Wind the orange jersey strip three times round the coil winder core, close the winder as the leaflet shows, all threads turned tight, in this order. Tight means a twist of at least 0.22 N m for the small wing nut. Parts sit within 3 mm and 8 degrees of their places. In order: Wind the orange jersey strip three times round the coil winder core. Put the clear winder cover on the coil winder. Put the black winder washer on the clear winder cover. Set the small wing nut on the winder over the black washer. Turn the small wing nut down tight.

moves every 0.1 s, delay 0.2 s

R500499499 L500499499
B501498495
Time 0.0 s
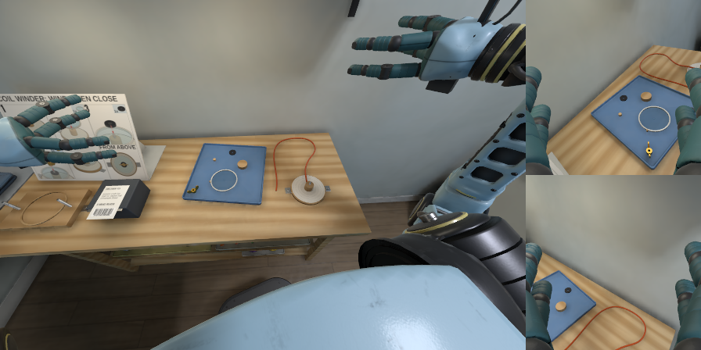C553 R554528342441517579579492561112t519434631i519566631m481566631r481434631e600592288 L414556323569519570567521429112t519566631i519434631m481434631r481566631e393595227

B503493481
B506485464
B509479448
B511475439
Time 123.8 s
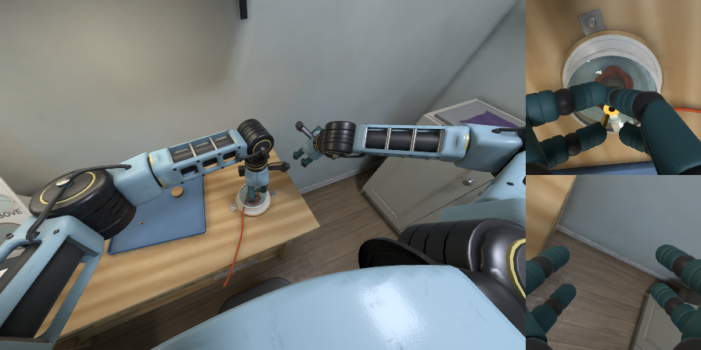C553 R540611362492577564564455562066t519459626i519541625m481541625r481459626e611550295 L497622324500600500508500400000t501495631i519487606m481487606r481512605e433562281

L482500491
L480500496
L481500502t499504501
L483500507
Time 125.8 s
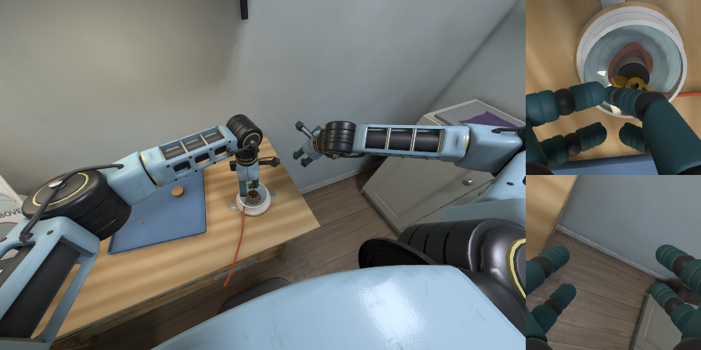C553 R540611362492577564564455562066t519459626i519541625m481541625r481459626e612550295 L490622330500600500508500400000t501497631i519487606m481487606r481512605e432562281

L513497501
L518497499t500501500
L518498493
L514499487t500502501
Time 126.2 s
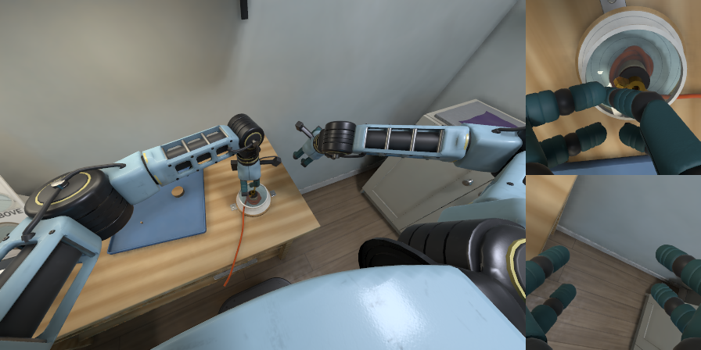C553 R540610362492577564564455562066t519459626i519541625m481541625r481459626e612550295 L492622330501600500508500400000t501495631i519487606m481487606r481512605e433562281

L509499482t499504501
L502500480t499505502
L497500480t499506502
L491500481t499506502
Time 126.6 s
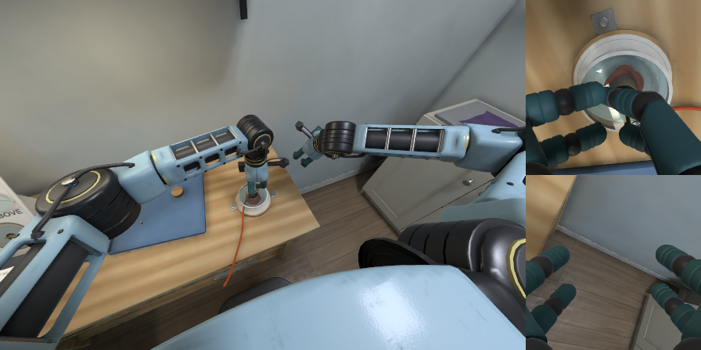C553 R540611362492577564564455562066t519459626i519541625m481541625r481459626e611550295 L497621327500600500508500400000t501494630i519487606m481487606r481512605e435562281

L487500484t499507502
L483500489
L480500494t499506502
L480499501
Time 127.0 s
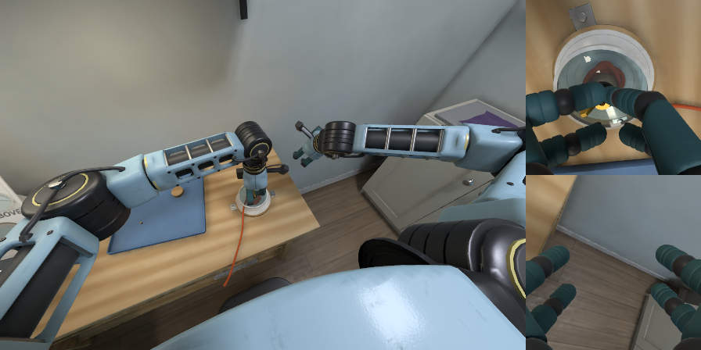C553 R540611362492577564564455562066t519459626i519541625m481541625r481459626e611550295 L495621322501600501508500400000t501498632i519487606m481487606r481512605e430562280

L482499507
L485499512t499500500
L490500516t500498499
L496500517
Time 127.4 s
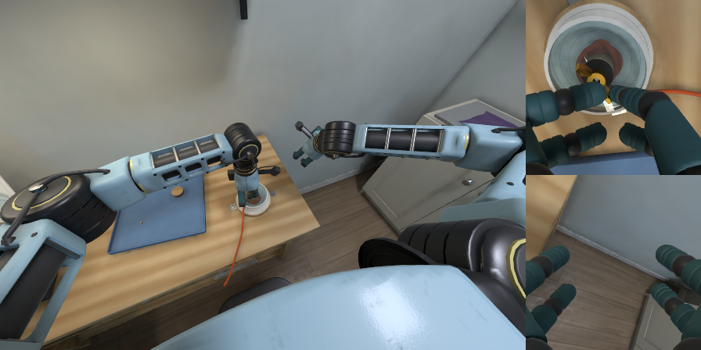C553 R540610362492577564564455562066t519459626i519541625m481541625r481459626e611550295 L490621322501600500508500400001t501504634i519487606m481487606r481512605e425562279

L501500518t500496499
L507499516t500496498
L512499513t500494498
L516499508t500493498
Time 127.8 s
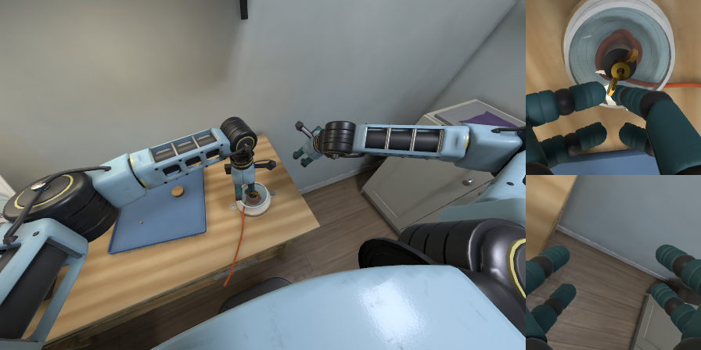C553 R540610362492577564564455562066t519459626i519541625m481541625r481459626e611550295 L488621327501600500508499400002t501505634i519487606m481487606r481512605e427562280

L519500503t500494498
L519500497t500494498
L518500491
L514500485
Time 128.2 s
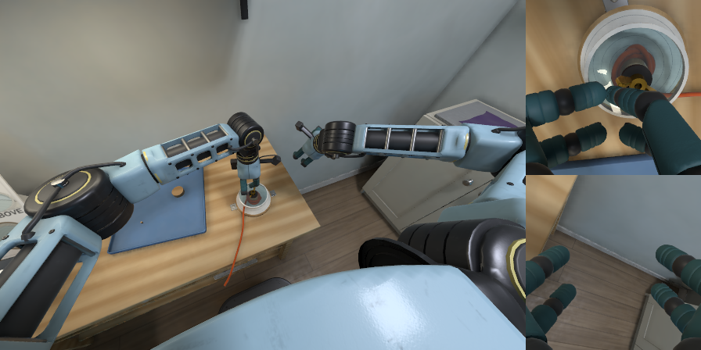C553 R540611362492577564564455562066t519459626i519541625m481541625r481459626e612550295 L492621331500600500508500400000t501499632i519487606m481487606r481512605e434561281

L509500483
L505500486t500501500
hold
Lt500503501
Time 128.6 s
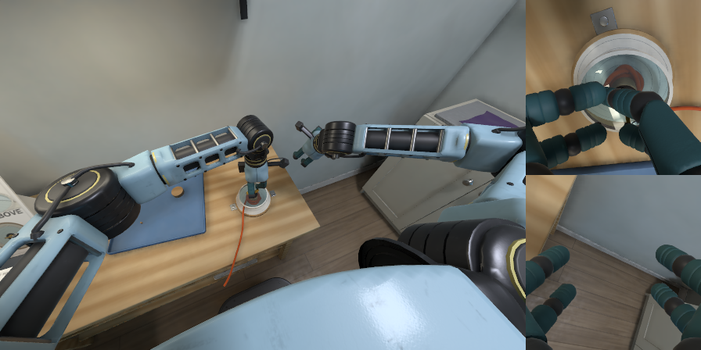C553 R540611362492577564564455562066t519459626i519541625m481541625r481459626e611550295 L497621328500600500508500400000t501494630i519487606m481487606r481512605e435562281

L500499497t500505502
Lt499506502
Lt499507502
Lt499507503
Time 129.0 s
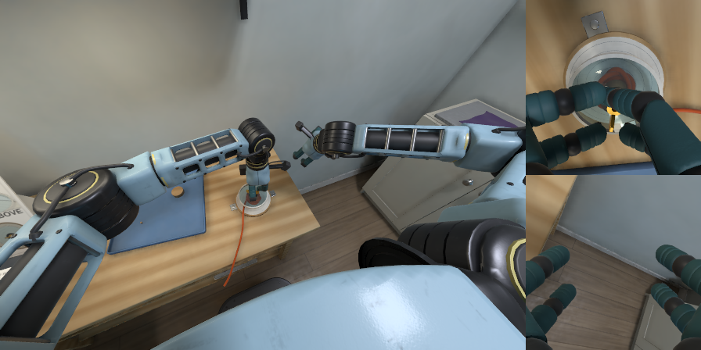C553 R540611362492577564564455562066t519459626i519541625m481541625r481459626e611550295 L497622326500600500508500400000t501494630i519487606m481487606r481512605e435562281

Lt499506502
Lt499506502
hold
hold
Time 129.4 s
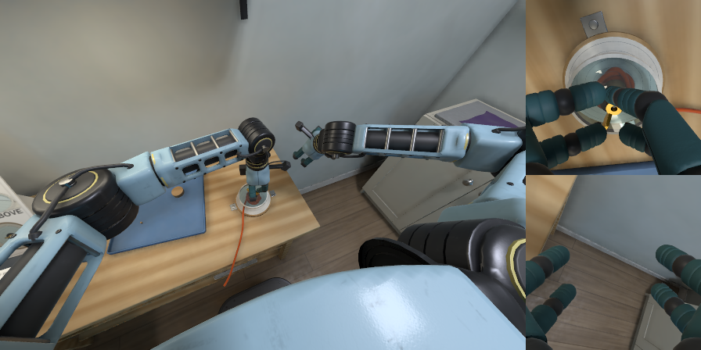C553 R540611362492577564564455562066t519459626i519541625m481541625r481459626e611550295 L497621326501600500508500400000t501500632i519487606m481487606r481512605e435562281

Lt500503501
Lt500502500
L499500497
L499500495t500501500
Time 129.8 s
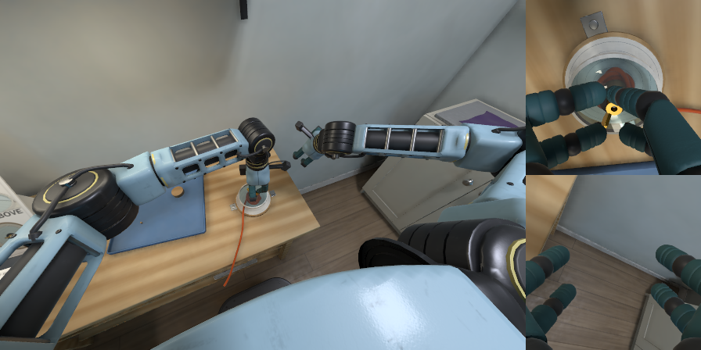C553 R540611362492577564564455562066t519459626i519541625m481541625r481459626e611550295 L497621326500600500508500400000t501501633i519487606m481487606r481512605e435562281

L498500493
L498499492
L497499492t499501501
L496499492
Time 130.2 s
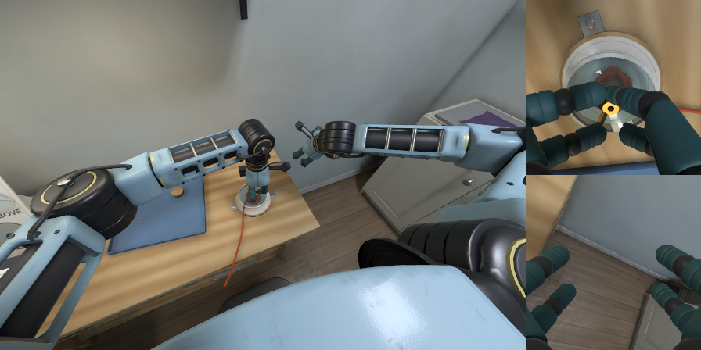C553 R540611362492577564564455562066t519459626i519541625m481541625r481459626e611550295 L497622325501600500508500400000t501500632i519487606m481487606r481512605e434562281

L495499492
L495500493
L494500493t500503501
L493500494
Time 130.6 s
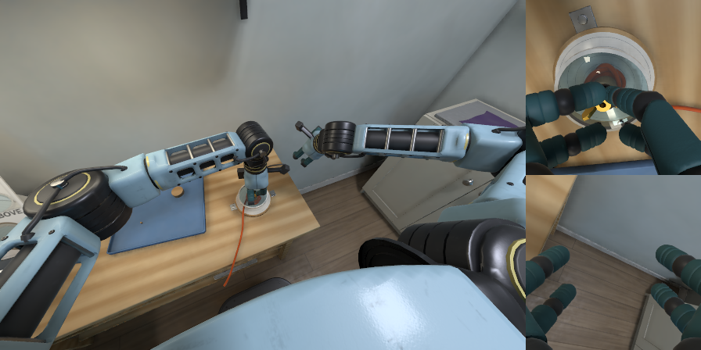C553 R540611362492577564564455562066t519459626i519541625m481541625r481459626e611550295 L496621323501600500508500400000t501499632i519487606m481487606r481512605e432562280

L493499494t499504501
L492499495
L492499496t499504500
L491500497
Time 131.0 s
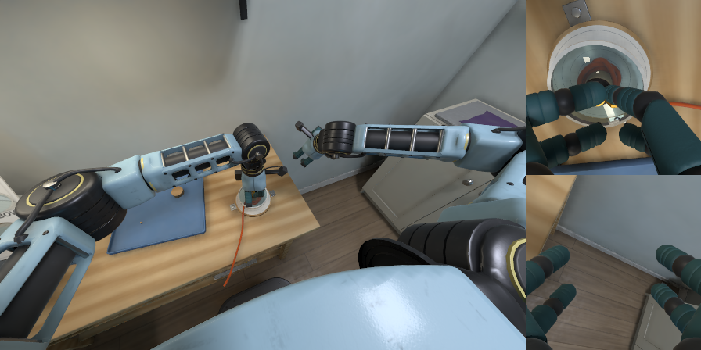C553 R540611362492577564564455562066t519459626i519541625m481541625r481459626e611550295 L495622321501600500508500400000t502499633i519487606m481487606r481512605e430562280

L491500498
L491500499t498502500
L491499499t498501500
L491499500e496504498
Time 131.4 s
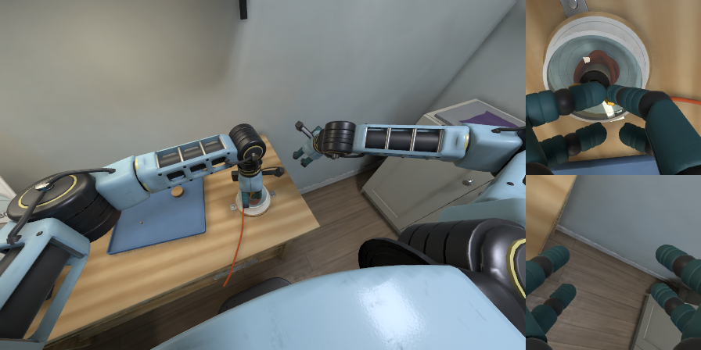C553 R540611362492577564564455562066t519459626i519541625m481541625r481459626e611550295 L492622321501600500508500400000t502501633i519487606m481487606r481512605e427562279

L491499501
L490500502t497500499
L490500503t497499499
L490500504t497498498
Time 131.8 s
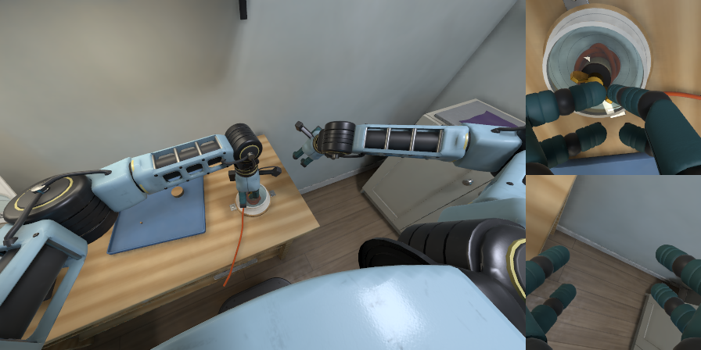C553 R540611362492577564564455562066t519459626i519541625m481541625r481459626e611550295 L491621321501600500508500400000t502502633i519487606m481487606r481512605e426563279

L490500505t497497498
L491500506t497496497
L491500506t497494497
L491501507t497493496
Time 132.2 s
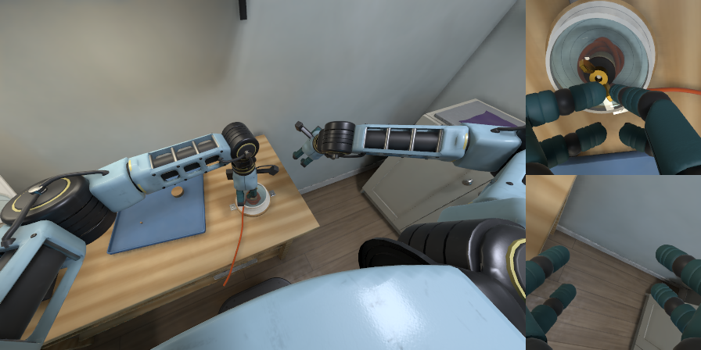C553 R540611362492577564564455562066t519459626i519541625m481541625r481459626e611550296 L489621322501600500508500400001t502504634i519487606m481487606r481512605e424563279

L492501508
L492501509
L493501509t497490495
L494501510t497490495
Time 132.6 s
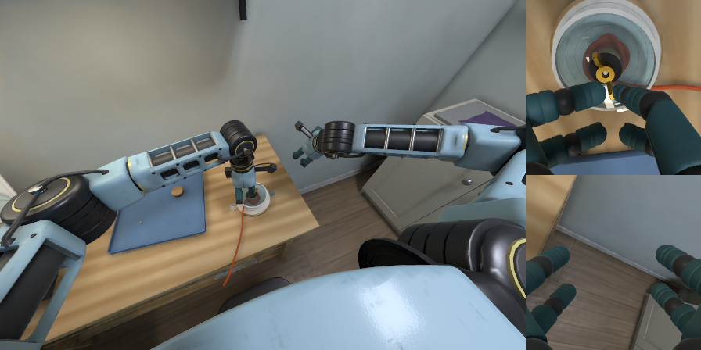C553 R540611363492576564564455562066t519459626i519541625m481541625r481459626e610550296 L488621324501600500508499400003t502506635i519487606m481487606r481512605e424563279

L499500499500500500500t497488494
L499500497t497486494
Lt497484493
Lt497485493
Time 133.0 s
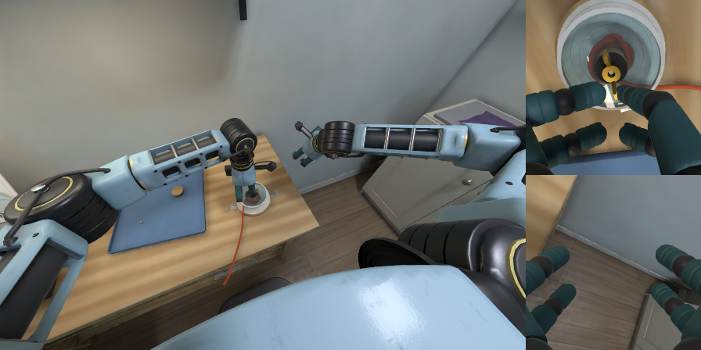C553 R540611363492576564564455562066t519459626i519541625m481541625r481459626e610550296 L488621325501600499507499400005t501508635i519487606m481487606r481512605e426563280

Lt497484492
Lt497483491
L499499501t498483491
L501497499502499502500t498483491
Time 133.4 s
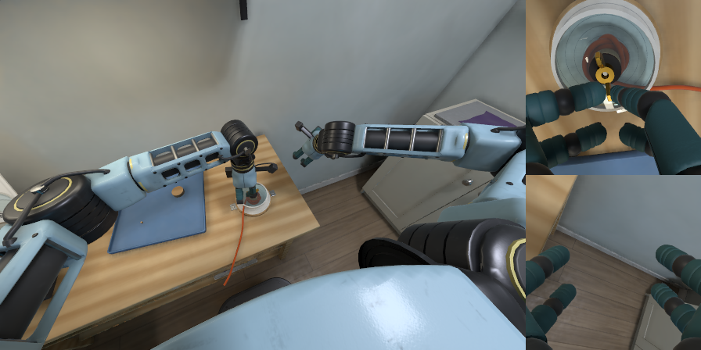C553 R540611363492577564564455562066t519459626i519541625m481541625r481459626e611550296 L488621324502600499507499400000t501504634i519487606m481487606r481512605e425563280

L502491498t498483491
L502483499t498483491
L494478499503496499500t498484491
L481480498507490496500
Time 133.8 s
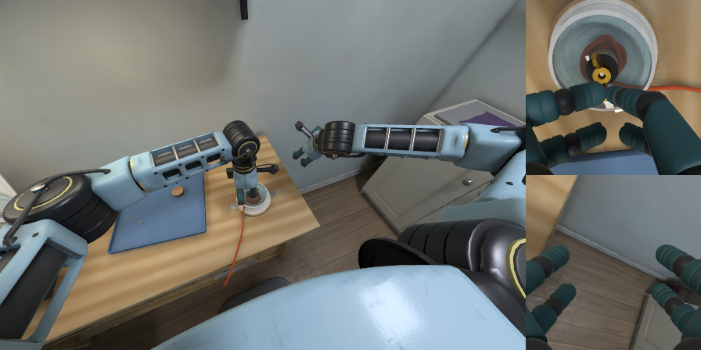C553 R540611363492577564564455562066t519459626i519541625m481541625r481459626e611550296 L489621323500600500508500400000t501500632i519487606m481487606r481512605e426563279

L465486493511482492500t499503501
L451488490514475488500t499506503
L441488487516470484500t499511505
L436487487516468481500t500509504
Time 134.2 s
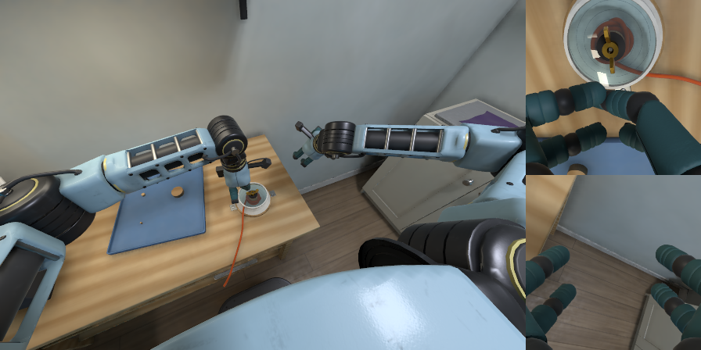C553 R540611362492577564564455562066t519459626i519541625m481541625r481459626e611550295 L483615322504600508520507402000t502489627i519487606m481487606r481512605e418560277

L435487487515468479500t500507503
L434488487514468477500
L436488488513470476500
L438489488512472475500
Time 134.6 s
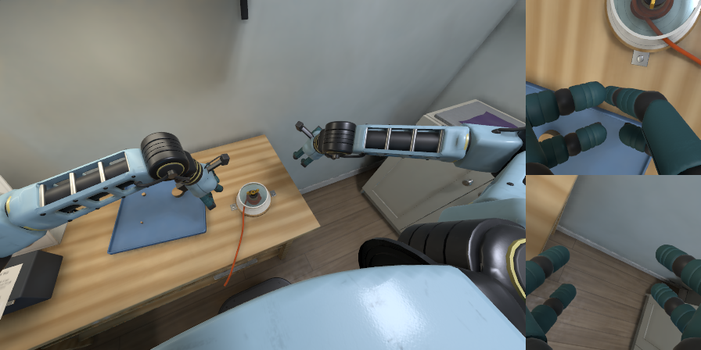C553 R540611362492577564564455562066t519459626i519541625m481541625r481459626e612550295 L464611319518594530555516418000t501499632i519487606m481487606r481512605e395563260

L445490489510476477500
L455492491508481480500
L468495494505487486500
L482497497503492492500
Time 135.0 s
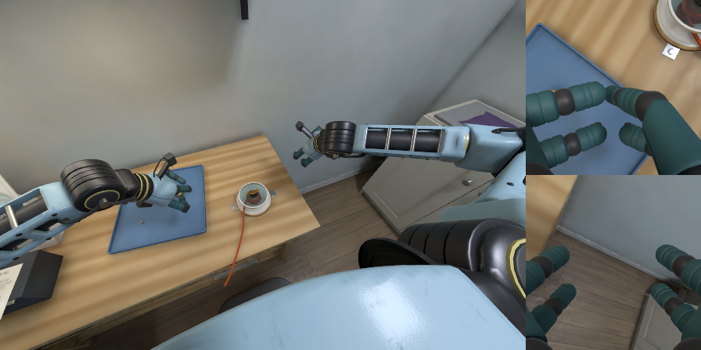C553 R540611362492577564564455562066t519459626i519541625m481541625r481459626e612550295 L445607316530582549580507440000t501499632i519487606m481487606r481512605e380564233

hold
hold
L499499499
hold
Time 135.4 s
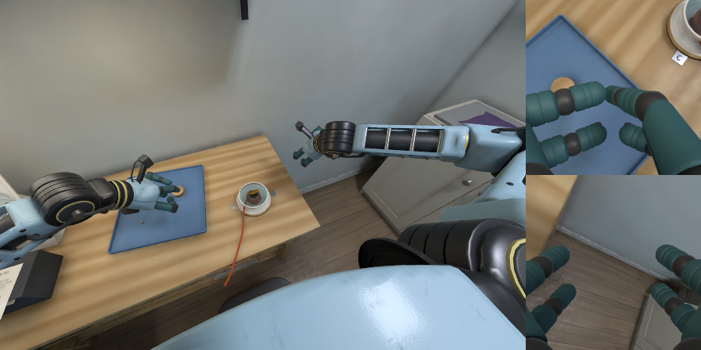C553 R540611362492577564564455562066t519459626i519541625m481541625r481459626e612550295 L439606315533577555585501448000t501499632i519487606m481487606r481512605e377563222

Lt500501500
Lt502510503i500495508m500495508r500506508
Lt506530506i500479521m500479521r500522521
Lt513551503i500459525m500459525r500541525
Lt514552497i500454517m500454517r500546517
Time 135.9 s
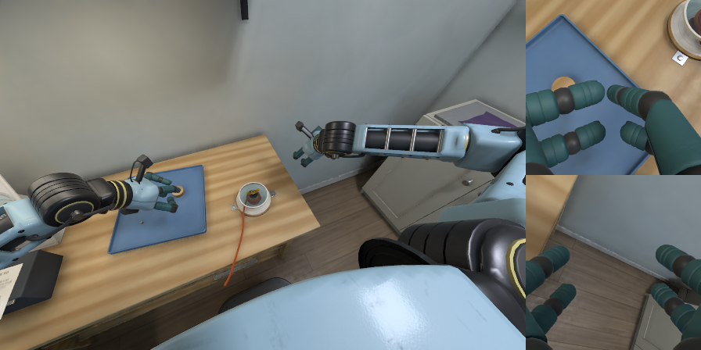C553 R540611362492577564564455562066t519459626i519541625m481541625r481459626e612550295 L439606315533577555585501448005t502506634i519485610m481485610r481515610e377563222

Lt510535493
Lt505518494i500482500m500482500r500518500
Lt502507497i500493499m500493499
hold
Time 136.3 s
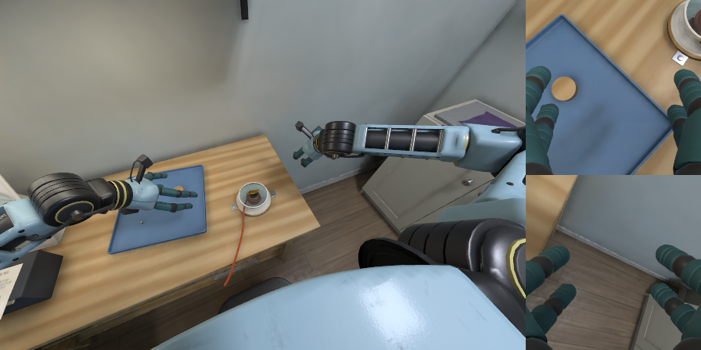C553 R540611362492577564564455562066t519459626i519541625m481541625r481459626e612550295 L439606315533577555585501448106t517561633i519439632m481438632r481561632e377563222

hold
hold
hold
hold
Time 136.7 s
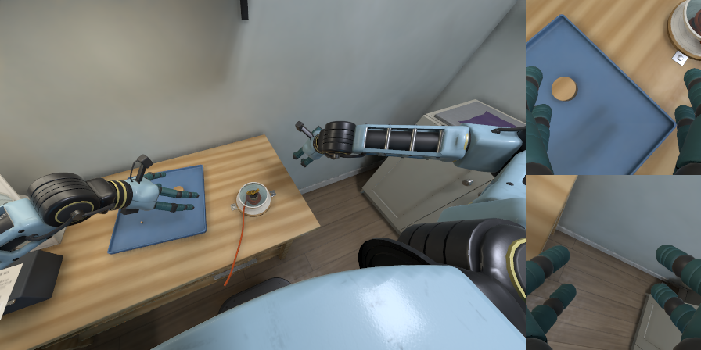C553 R540611362492577564564455562066t519459626i519541625m481541625r481459626e612550295 L439606315533577555585501448112t518565631i519435631m481434632r481566631e377563222

hold
hold
hold
hold
